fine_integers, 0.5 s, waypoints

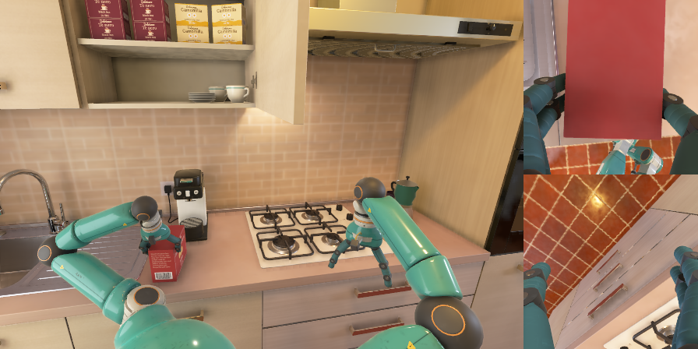R 473 -242 174, 0 0 -100, 0 100 0, 126, tips 0 -75 146, 12 74 147, -12 74 147. L 281 379 111, 36 28 -89, 62 -79 0, 81, tips 0 52 146, 12 -46 146, -12 -46 146. Camera -175 -363 635, 79 54 -29, 57 -82 0
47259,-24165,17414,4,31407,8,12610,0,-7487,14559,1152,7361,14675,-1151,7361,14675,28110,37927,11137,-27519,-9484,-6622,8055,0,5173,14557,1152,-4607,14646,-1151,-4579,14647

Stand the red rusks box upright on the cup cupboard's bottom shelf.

47180,-24222,18411,5,31408,9,12610,0,-7487,14560,1152,7360,14675,-1151,7360,14675,28133,37904,12150,-27521,-9470,-6623,6222,0,2504,14251,1152,-2489,14448,-1151,-2468,14450
